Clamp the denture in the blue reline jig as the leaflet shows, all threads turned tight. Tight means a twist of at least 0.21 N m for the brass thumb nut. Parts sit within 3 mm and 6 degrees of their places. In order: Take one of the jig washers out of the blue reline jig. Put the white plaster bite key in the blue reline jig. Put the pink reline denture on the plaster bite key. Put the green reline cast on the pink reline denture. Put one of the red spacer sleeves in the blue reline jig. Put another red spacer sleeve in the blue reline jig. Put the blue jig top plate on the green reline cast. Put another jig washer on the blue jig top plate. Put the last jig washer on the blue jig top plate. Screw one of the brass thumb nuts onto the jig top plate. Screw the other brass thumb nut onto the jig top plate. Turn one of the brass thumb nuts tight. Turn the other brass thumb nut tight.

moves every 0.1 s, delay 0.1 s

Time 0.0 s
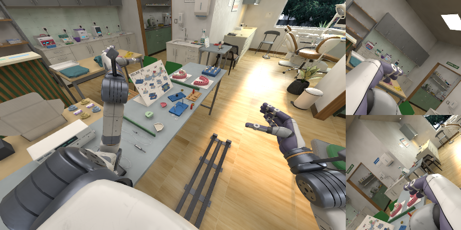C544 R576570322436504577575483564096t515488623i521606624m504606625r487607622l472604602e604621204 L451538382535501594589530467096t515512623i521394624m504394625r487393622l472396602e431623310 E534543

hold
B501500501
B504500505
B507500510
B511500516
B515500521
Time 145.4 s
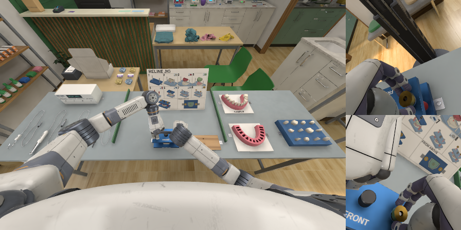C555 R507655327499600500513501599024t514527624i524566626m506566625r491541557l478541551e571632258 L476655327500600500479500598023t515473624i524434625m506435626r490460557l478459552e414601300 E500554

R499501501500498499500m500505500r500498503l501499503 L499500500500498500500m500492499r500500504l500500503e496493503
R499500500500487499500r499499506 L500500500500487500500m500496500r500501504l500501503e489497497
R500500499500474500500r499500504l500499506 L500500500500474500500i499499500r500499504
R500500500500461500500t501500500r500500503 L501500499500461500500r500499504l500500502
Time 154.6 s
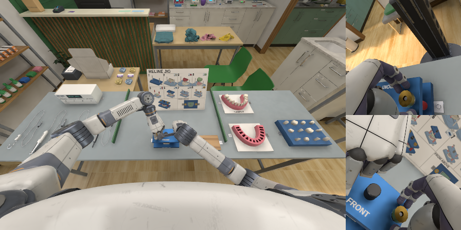C555 R507656327501600500478501597035t515521624i523572625m506572626r490540562l478540557e577631259 L476655327499600500446500584035t515478624i524428626m506428625r490460562l478460557e409600297 E500554

R500500500500443501500r500500502 L499500500500443499500r500500502
R501500500499443501500r500500502l501500501 L499500500500443500500i500501499r500500502l501500501
R501500500499442501500r500500502 L499500500501442500500r500500502
R501499501499443501500l501499501 L500500499501443500500l501501501e479511458
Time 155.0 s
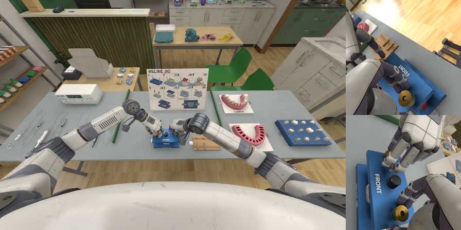C555 R507656327501600500419501559035t515521624i523571625m506572626r490540564l478540558e596618271 L475656327499600499404499528035t515478624i524428626m506428625r490460565l478460559e395604282 E500554

R501499501499444501500 L501499499501444499500e496526453
R500499501499444501500 L501499499501444499500e511534452
R499499501499443501500 L501500500501444500500
R499499500499442501500 L500500500501443500500
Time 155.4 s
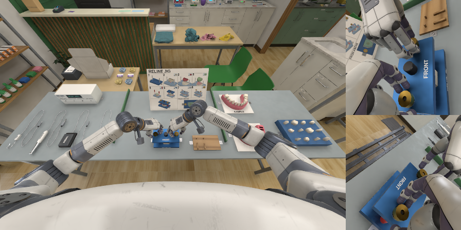C555 R508656327501600500402501482035t515521624i523571625m506572626r490540566l479539559e596607287 L476655327500600499414499450035t515478624i524429625m506428625r490460566l479461560e392613264 E500554

R499500500499443501500 L500500500501442501500
R499500501499445500500t500504500i500495500m500494500 L500499500501444501500t500495500i500504500m500504500
R499499501499452500500 L501499500501452501500
R500499500499463499500t500504500i500495500m500494500 L501499500500462501500m500504500
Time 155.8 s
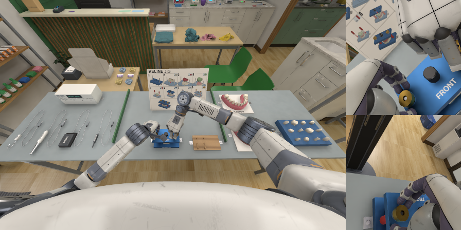C555 R507656327500600500454500411030t515523624i523569626m506569626r490540566l479539559e581601301 L476655327501600500486500401031t515476624i524431625m506430625r490460566l479461560e409628250 E500554

R500500500500476499500t500504501i500495500m500494500 L501500500500476501500t500496500i500504500m500504500
R500500500500489500500i500495500m500497500 L500500500500488501500t500496500m500504500
R500500500500500500500t500504500i500499500m500500499 L500501500500499501500t500496500i500504500m501504500
R501500501500509499500t500502499i500498499m500498499 L500501500500509501500t500501500i500499500m501504500
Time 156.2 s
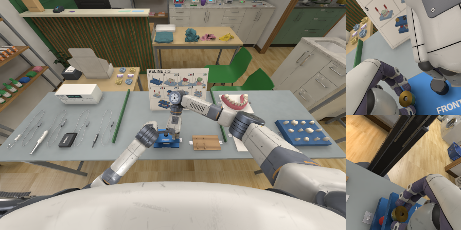C555 R507655327500600500481500402022t515527625i524565626m506564626r490540566l479539559e572598306 L476655327500600500516500401023t515472624i524434625m506434625r490460566l479461560e423633247 E500554

R501501501500522499500t500508497i500495498m500494498r500501499 L500500500500522500500t500496499i499502500m500501500
R500501500500535500500t501514496i499491497m500491497r500500497l500500497 L500500500500535500500t500489497i499505499m500503498r500499498l500499498
R500500500501547500500t503517495i498489497m500489496 L501501500500547500500t500488497m500504498r500500497l501500497
R501500500501554500500r500500497l501500497 L501500500500554500500t500490497r500500497l501500497
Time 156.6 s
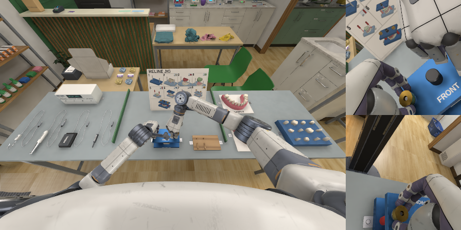C555 R507656327501600500447500415020t514529624i524564625m506564625r490540564l479539558e578601302 L476655327499600500478500402021t516471624i524435625m506435625r490460565l479461558e413630249 E500554

R501500500500557500500t503517495r500500497l501501498 L500500500499557499500t501489497i499505498r500500497l501500497
R501500500500558501500r500500497l501501498 L500500500499557499500t501488497m500505498r500500497
R502500500501557501500r500500497l500500498 L500500500499555499500t501487496i499506498m500506498r500500497l500500498
R502500500501555500500r500501497l500500498 L500500500499554499500t501485495i499508498m500507497r500500497l500500498e494477537
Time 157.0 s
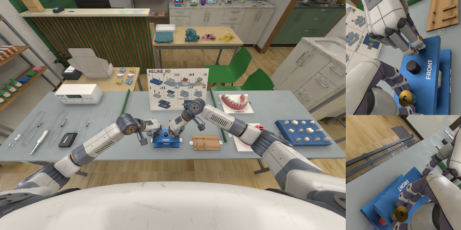C555 R507656327501600499402501480019t515529624i524564625m507563625r490540560l479540555e594607289 L476656327499600500414499449020t516470624i524435625m506435625r490460561l479461555e393614262 E500554

R501500500500555500500 L500500500499554499500l500500498
R501500499501555501500t503517495r500501498l500501498 L501500500500555499500t500486496r500499498l500499498
R500500499501557500500 L501500500500557500500r500499498
R500500499501557500500 L501500499500557500500
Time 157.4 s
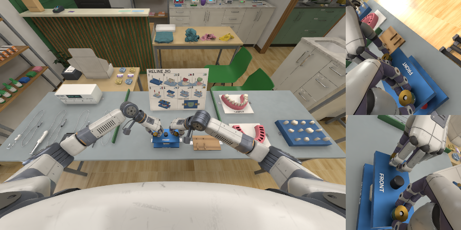C555 R507656327500600499417501556019t515529624i524564625m507563625r491541557l479541552e599614275 L475656327500600500403500525019t516469624i524435625m506435624r490460558l479460553e394607278 E500554

R500500500501558500500r499501499l500501499 L501500500499557500500r499499499l500499499
R500500500501558500500t502513497i499493498m499493498 L501500500499556500500t501489497i499505499m500506499
R500499500501551499500t500504499i500498499m500498499r500501500 L500500500500549500500t500496499i500502500m500502500r500499500
R500499500500541499500t500499500i500501500m500502500r501499501l500499501 L500500500500540500500t500501500i500499500m500499500r501501501l500501501e523488524
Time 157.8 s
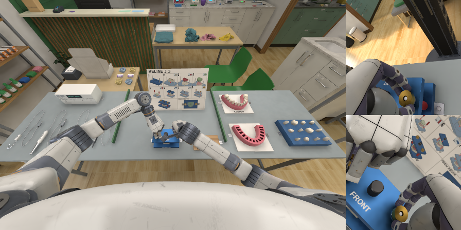C555 R507656327500600499474500596019t515529624i524564625m506563625r490541556l478542551e583628262 L476656327500600500443500582020t515470624i524435625m506435625r490459557l478459552e407603294 E500554

R500500500500528499500t500497500i500503500m500504500 L500500500500527500500t500503500i500497500m500496500
R499500500500515500500t500496500i500505500m500505500 L500500500500514500500t500504500i500495500m500495500e506490511
R499500499500506500500t501494500i500507500m500508500r500499502l501498502 L500500500500506500500t500506500i500495500m500494500r500500502l501501503
Rm500505500r499501505l501498503 Lm500497500r499499505l501501504
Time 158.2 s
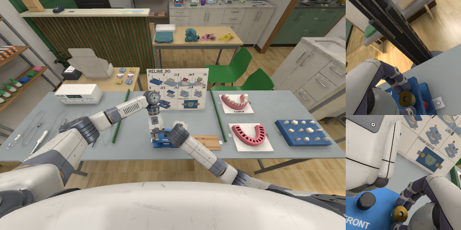C555 R507656327500600499517501598028t515524624i524568625m506568626r491540557l478541552e569633258 L476655327500600500483500599028t515474624i524431625m506431625r491460558l478460553e414599301 E500554

R500500500t500498500r499500505l501499505 Lt500503500l500500503
Rr500499503l500500504 Lr500501503l500500502
Rt500501500r500499503 Lr500501503l500500502
R500500500500498500500l500500502 L500500500500498500500r500500502l501501502
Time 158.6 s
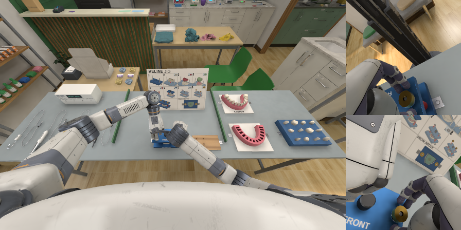C555 R507656327500600499518501598036t515521624i524572625m506572626r490540563l479539557e569633258 L476655327500600500484500599034t515478624i524429625m506428625r490460563l479461557e414598302 E500554

R500500500500495500500r500500502 L500500500500495500500r500500502l500500502
R500500500500487500500 L500500500500486500500l500500502
R500500500500474500500r500501501l500500501 L500500499500474500500r500500501
R501500500500461500500e544485514 L500500499500462500500
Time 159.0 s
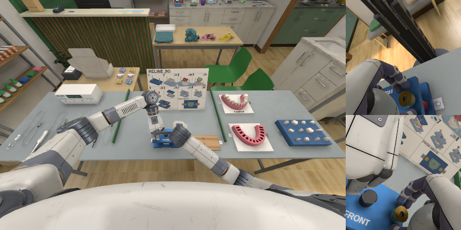C555 R507656327500600499504501600035t515522624i524572625m506572626r490539565l479539559e571632258 L476655327500600500470500595034t515478624i524429625m506428625r490460566l479461559e413599301 E500554

R501500500500451500500 L500500500500452500500
R501500500500445500500 L500500500500445500500
R500500500500443501500 L499500500500443500500
R500500500499443501500 L499500499501443500500
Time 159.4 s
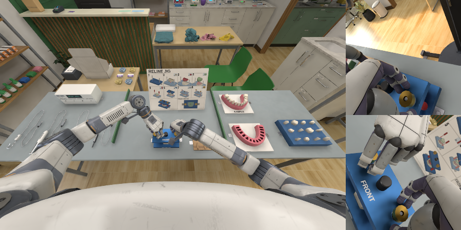C555 R507656327502600500437501578035t515522624i524572625m506572626r490540566l478539560e590624266 L476655327499600499415500552034t515478624i524429625m506428625r490460566l479461560e401602290 E500554

R501499501499445501500 L499500499501445500500
R501499501499445501500 L500500499501446499500e481509461
R501499501499445501500 L501500500501446499500e499526454
R500500501499445501500 L501500499501445500500e513535453
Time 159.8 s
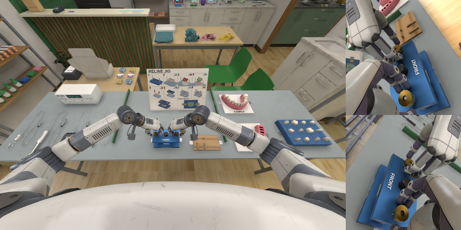C555 R507656327501600500400501509035t515522624i524572625m506572626r490540566l478539560e600609282 L475655327500600500403499475034t515478624i524429625m506428625r490460566l479461560e389605274 E500554

R499499501499444501500 L501500499500444500500
R499499501499442501500 L501500500501443500500
R499500501499442500500 L500500501501442501500
R500500500499446500500t500505500i500495500m500495500 L500500501500445501500t500496500i500505500m500504500
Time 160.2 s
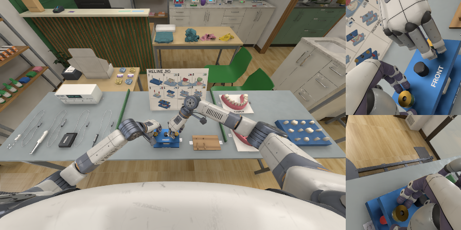C555 R507656327500600500425500434035t515522624i524572625m506572626r490540566l478539560e589602296 L476656327501600499451500413034t515478624i524429625m506428625r490460566l479461560e397620256 E500554

R500499500499453500500 L501500500500452501500
R500499500499464499500t500505500i500495500m500494500 L501500499500464501500t500496500i500505500m500504500
R500500500500477499500t500504500i500495500m500494500 L501500499500477501500t500496500i500505500m500504500
R500500500500490499500t500504500i500495500m500494500 L500500500500490501500i500505500m500504500
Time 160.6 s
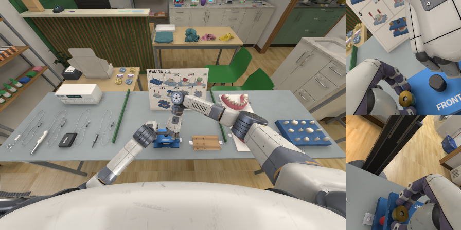C555 R507656327500600500473499404025t515527624i524567625m506567626r490540566l478539560e574598306 L476655327501600500507500400026t516474624i524434625m506432625r490460566l479461560e418632248 E500554

R500501500500500500500t500499500i500495500m500500499 L500500500500500501500t499497500i500503500m500504500
R500501501500511500500t500502500i500499500m500497499 L500501500500510501500t500499500m500501500
R500501501500524500500t500509498i499496499m500494498r500500499l501500499 L500501500500523501500t500492498i499504499m500503499r500500499l500500499
R500500500500536500500t501515496i498493498m500491497r500500497l501500497 L500501500500536500500t501486496i498508498m500505498r500500497l501500497
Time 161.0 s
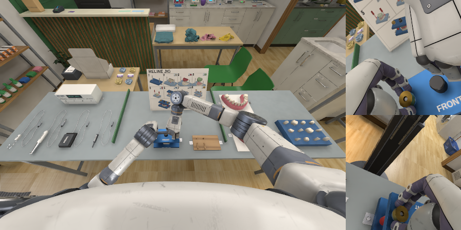C555 R507656327500600499471500404022t515528625i524564626m506565626r490540566l478539560e573598306 L476655327500600500505500400022t516472624i524436626m506435625r490460566l479461560e420632248 E500554

R500500500501547500500t501517495i498491497m499489496 L500501500500547500500t501484495i498509497m500507497
R500501501501554500500t501515495i499493497m499490496r500500497l501500497 L499500500500555500500t500484495i498510497m500508497r500500497l501499497
R500500501500556500500t501512497i499494498m499491497r500500497l501500497e541511470 L499500500499557500500r500500497l501500497
R500500501500557500500t500513496 L499500501499557499500r500500497l500500498
